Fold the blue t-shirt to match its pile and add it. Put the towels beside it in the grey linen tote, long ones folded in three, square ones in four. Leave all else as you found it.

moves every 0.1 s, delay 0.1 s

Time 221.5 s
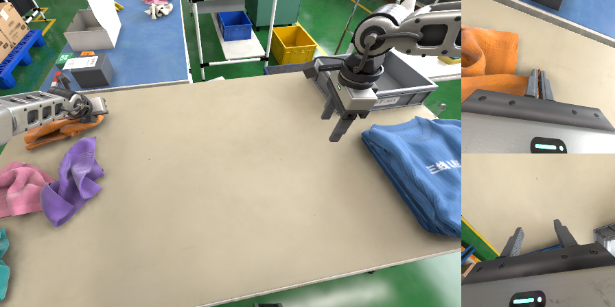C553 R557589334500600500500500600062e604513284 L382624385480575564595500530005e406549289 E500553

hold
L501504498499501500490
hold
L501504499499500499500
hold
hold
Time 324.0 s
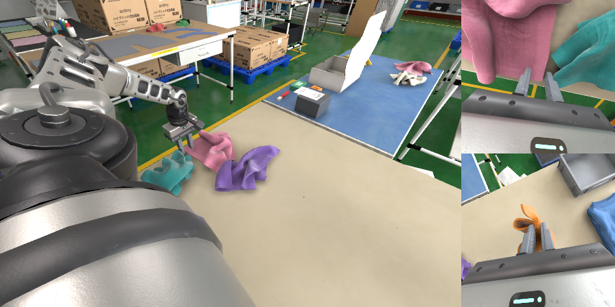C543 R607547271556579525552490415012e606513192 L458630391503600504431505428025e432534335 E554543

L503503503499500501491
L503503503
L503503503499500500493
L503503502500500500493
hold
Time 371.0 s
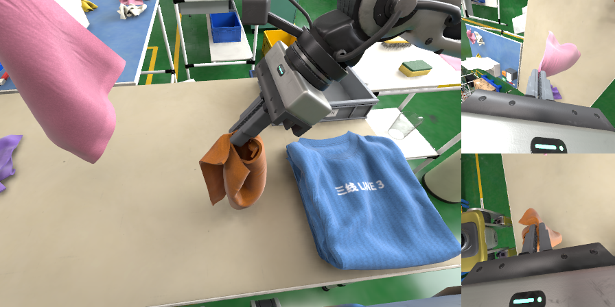C553 R500560299440580491489503599006e603529291 L430501317494585552509552415004e384487247 E494553

R499522512497500500500
R498518516497500500500
R498515519497500500500
R498514519497500499500
R498515518497500499500
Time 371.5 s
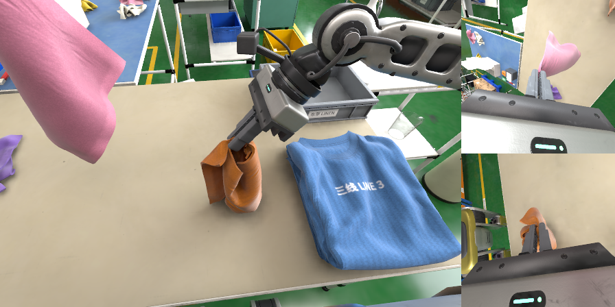C553 R499571307440579487488508599006e600535293 L430501317494585552509552415004e384487247 E494553

R498515518497500500500e492504505
R498515519498500500500
R498515519498500500500
R498516518497500499500
R499515518497500499500
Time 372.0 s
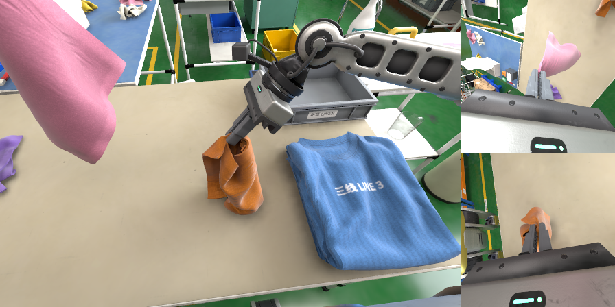C553 R498579317441579483489513599006e595538296 L430501317494585552509552415004e384487247 E494553

R498516518497500500500
R498517518497500500500
R498517518
R498517517498500500500
R498517517497500500500
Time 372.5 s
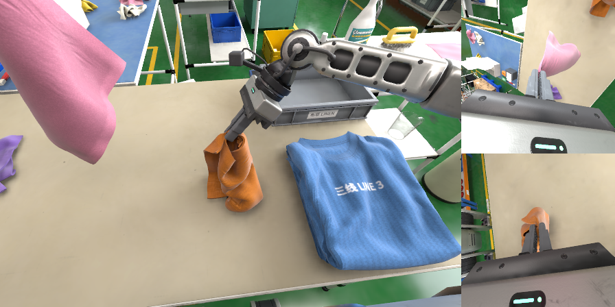C553 R497588327442578479488517598006e588543298 L430501317494585552509552415004e384487247 E494553

R498517517497500499500
R498518517497500499500
R498518517497500500500
R498517518498500500500
R499516516498500499500
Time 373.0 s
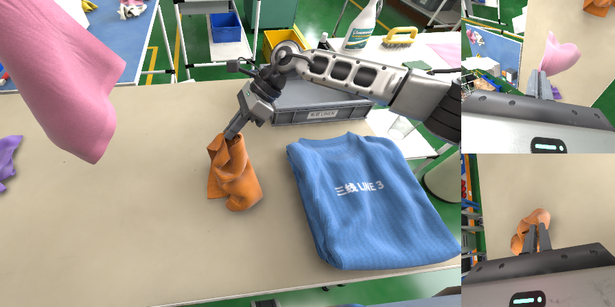C553 R496598336442577475488523597006e579547301 L430501317494585552509552415004e384487247 E494553

R499510510
hold
hold
hold
hold
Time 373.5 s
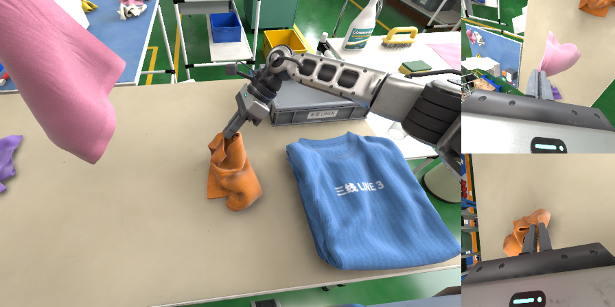C553 R495601340442577474489524596006e576548302 L430501317494585552509552415004e384487247 E494553

R500501513506502499500 L502517506496500500500
R499503525512503498500 L504534511493500499500
R499504530515503497500 L505542515491499499500
R499504530516503496500 L504541514491499499500
R499503529517503496500 L505540513492500499500
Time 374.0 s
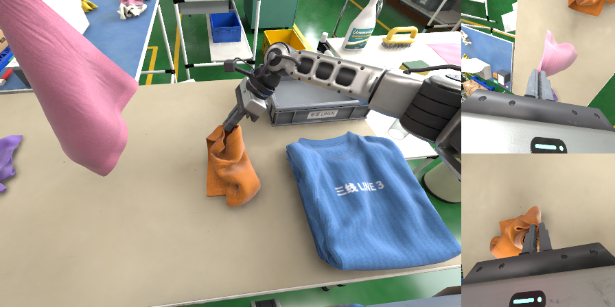C553 R495603351445583492493505600006e574546303 L431517323495591541510542410004e385491253 E494553

R498503529516503497500 L503540511492500499500e503508513
R498503526514503497500 L495535500493500499500e496509501
R499502523512503496500 L487529486495500499500
R499500521512504496500 L481527478496500499500
R498500521512504496500 L480526478496500499500
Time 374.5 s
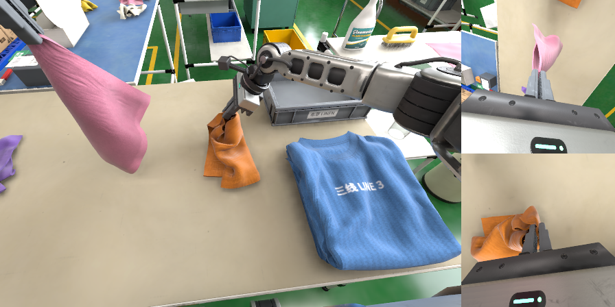C553 R494604364451586516498480598006e571545305 L427535320497595531511531405004e381498252 E494553

R499501521511504496500 L481527480496500500500
R500502521511504496500 L481527479496500500500
R499501521511504496500 L481527479496500500500
R499501521511504496500 L481526479495500499500
R499500522511504496500 L481527479495500499500
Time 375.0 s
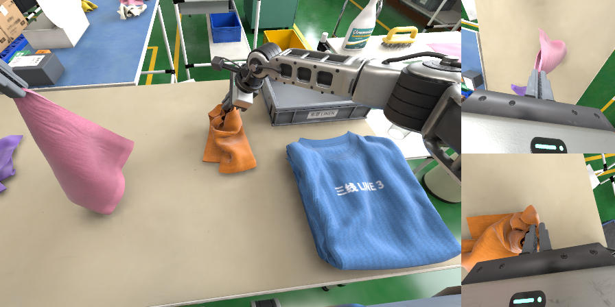C553 R493604375459584536503462592006e566543306 L417549309498597524511524403004e373508242 E494553

R499501521511504496500 L481527479496500500500
R499500518509504497500 L481528478496499500500
R500501514507503498500 L480529478
R500501513506502498500 L480530478497500500500
R500501513506502498500 L480530478497500500500
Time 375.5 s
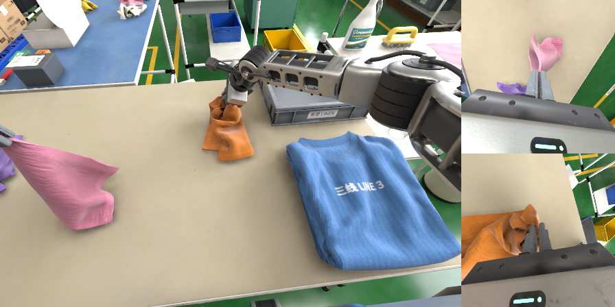C553 R493605384466579550506448585006e561543307 L407565298498598518511518402004e369519228 E494553

R500501513506502498500 L480530478497500500500
R500501513506502498500 L480530478497500500500
R500501513506503499500 L480530478497500500500
R499500513506503499500 L480530478497500500500
R500501514506502498500 L480530478497500500500e505516472
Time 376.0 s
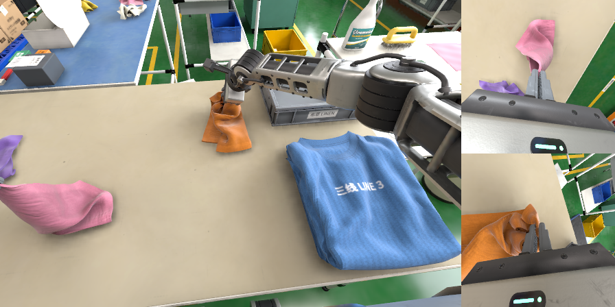C553 R493605391470574560508440579006e555545307 L396581286498599513511513401004e370528212 E494553

R500500513506502498500 L480530478497500500500
R500500512505502498500 L481530480
R500500511504502499500 L482531480
R500501511504503499500 L483531481
R500501511505503499500 L484531482e508509481
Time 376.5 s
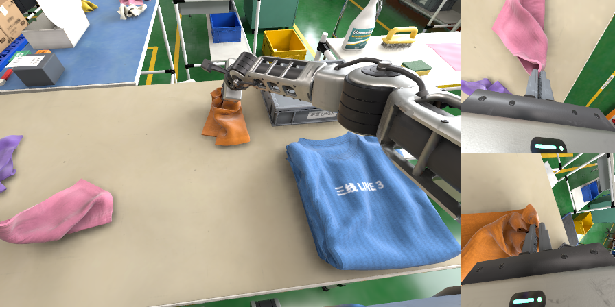C553 R493606398475570567509433574006e548546306 L386597275498599510511510401004e374534199 E494553

R500500511505502498500 L484531482e507505482
R501500511504502498500 L483530482e505496486
R499500511504502498500 L483530481e503491490
R499500511504503499500 L483530481e501488495
R499500511504502499500 L483531482e499486499
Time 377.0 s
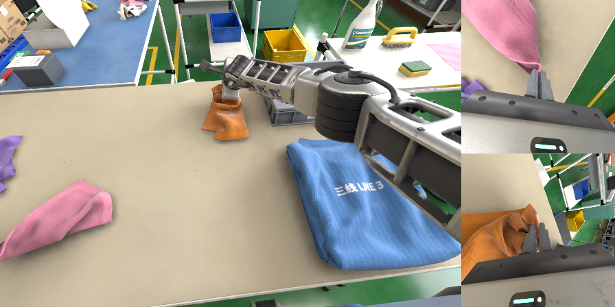C553 R493606403480566572510428568006e538548304 L378614265498600510511510401004e376532193 E494553

R500500509504502499500e465504489 L484528483e497487503
R501501504e475503491 L490518489e498492503
hold
L500500500500500500500
hold
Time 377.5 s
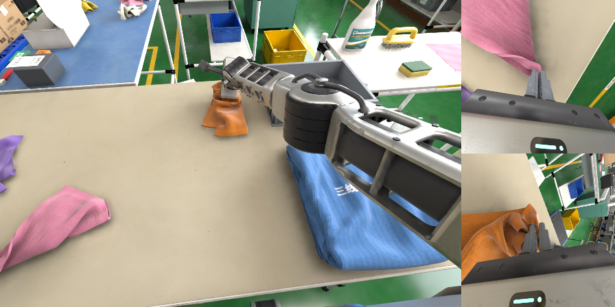C553 R493606405481564575510425566006e529549301 L373622260498599510511510401004e375529194 E494553

hold
R500500500500500500510 L500500500500500500511
R500500500500500500506
hold
hold
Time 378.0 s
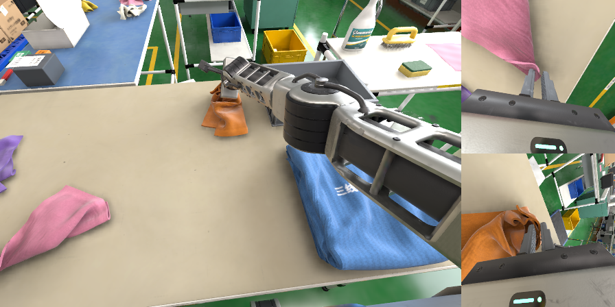C553 R493606405481564575510425566012e529548301 L373622260499599510511510401015e375529194 E494553

R500500500500500500512 L500500500500500500515
hold
hold
hold
R500499501e503499500 L500499500
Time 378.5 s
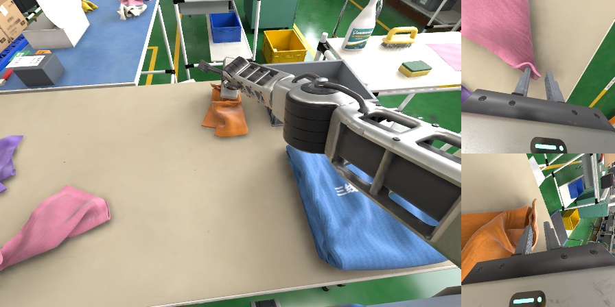C553 R493606405481564575510425566024e529548301 L373622260499599510511510401030e375529194 E494553

R500495499e522496509 L499495500
R502493494499500500500e540491515 L499491499
R505493491 L499489499
R505494491499500500500 L500490499
R503492492498500500500 L499490499
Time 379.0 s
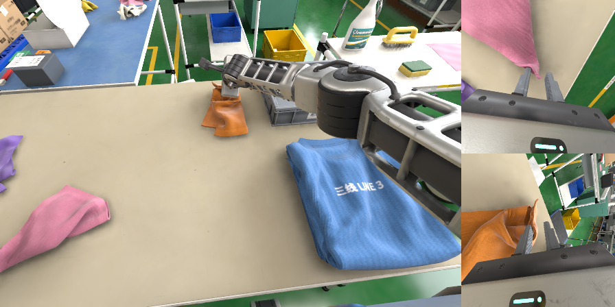C553 R494603403481564574510426567024e543545306 L373618260499599510511510401030e376529191 E494553

R505488488497500501500 L498484499
R507483484497500501500 L498478498
R506486487 L499482499
L499493499
hold
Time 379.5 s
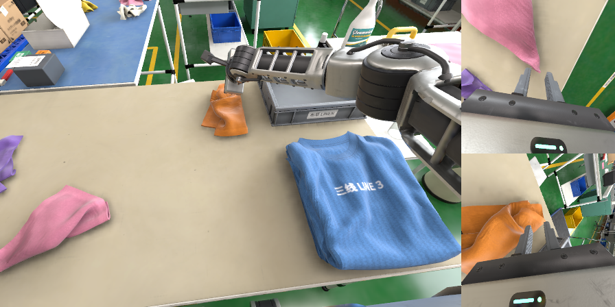C553 R496597397481567572511428569024e555539308 L372610259498599510511510401030e378528187 E494553

hold
hold
hold
R504494490497501502500 L494494500500493500500
R508488479495501504500 L489488499500486501500
R511484475495502505500 L487484498501484501500e504503494
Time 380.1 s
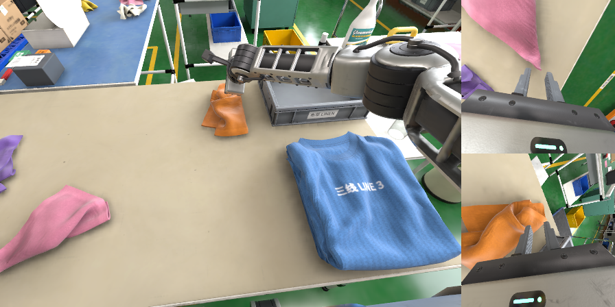C553 R498595393480569570513431571024e561537308 L370608259497599510521510403030e379528186 E494553

R510485474494502505500 L487485498501484501500e504503493
R509485474494502505500 L486486498500483502500e503504495
R510484475494501506500 L486486498500483502500
R510485475494501506500 L486485498501484501500
R510485475494502505500 L486485498501484501500
